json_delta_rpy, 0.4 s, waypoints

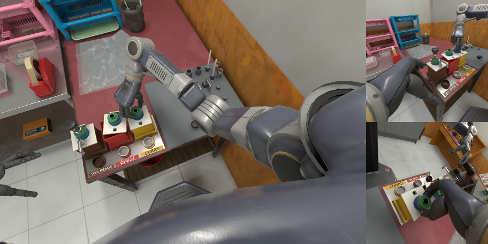R 478 23 158, 0 0 -100, -54 84 0, 35, tips 15 20 124, 24 71 125, 6 71 125, -10 40 62, -21 40 56. L 349 373 192, 4 -61 -79, -92 28 -26, 96, tips 15 12 123, 21 -106 124, 4 -106 125, -13 -107 122, -28 -104 102. Base. Head -22 64. Camera 91 -22 764, 40 -16 -90, -37 -93 0

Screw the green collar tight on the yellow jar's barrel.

{"right": {"position": {"x": -0.5, "y": 0.1, "z": -0.8}, "rotation": {"roll": -0.1, "pitch": 0.0, "yaw": -50.9}, "grip": 0.21, "thumb": {"thumb_x": 1.5, "thumb_y": 10.5, "thumb_z": -1.7}, "index": {"index_x": -0.9, "index_y": -6.0, "index_z": -1.1}, "middle": {"middle_x": 0.0, "middle_y": -5.6, "middle_z": -1.9}, "ring": {"ring_x": 0.1, "ring_y": 0.9, "ring_z": -4.6}, "little": {"little_x": -0.3, "little_y": 0.8, "little_z": -3.4}}, "left": {"position": {"x": -0.2, "y": 0.7, "z": -0.3}}}
